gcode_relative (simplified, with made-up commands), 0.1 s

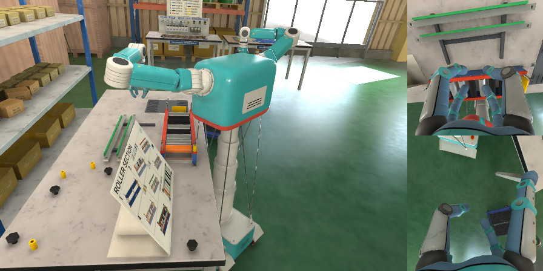R 278 -422 1140, 1 0 -100, 84 -54 0, 32, tips 0 -23 123, 92 0 112, 0 23 123, -94 0 111. L 326 358 1100, 0 0 -100, 100 -6 0, 42, tips 0 28 123, 27 0 123, 0 -27 123, -28 0 123. Base. Camera -745 1058 1586, 58 -65 -49, -72 -69 6

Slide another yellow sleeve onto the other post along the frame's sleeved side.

T1 G91 G1 X-1.4 Y-0.3 Z0.4 A0.0 B0.0 C0.0 S32.3
T2 G91 G1 X-5.5 Y20.0 Z-8.2 A-0.1 B0.0 C-1.2 S45.3
